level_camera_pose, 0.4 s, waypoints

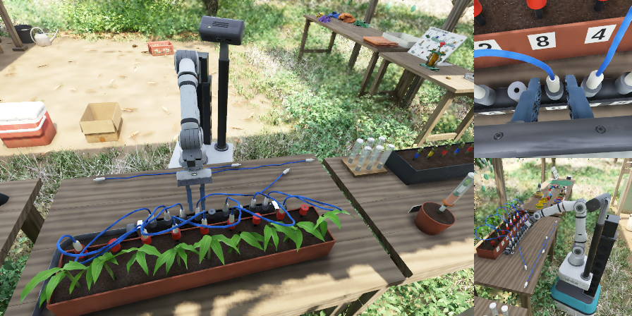R -91 644 511, 15 70 -70, -98 -1 -22, 28. Base. Camera 726, 4 64 77, 100 -6 0
R477661378515570430402499478028 B500500500

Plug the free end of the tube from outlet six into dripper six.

R474649402513585449401511493028
